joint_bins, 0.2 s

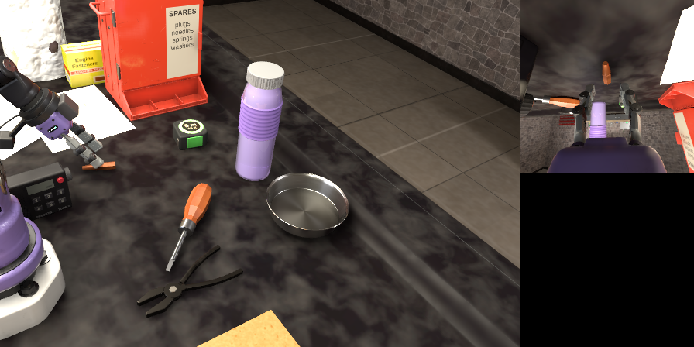R joints -34 26 126 41 27 77, 289 8 41, 27 -52 -81, 88 47 0, 40. Camera -322 -360 575, 77 7 -63, 18 -98 11

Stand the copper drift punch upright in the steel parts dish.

132 140 128 124 117 132 93
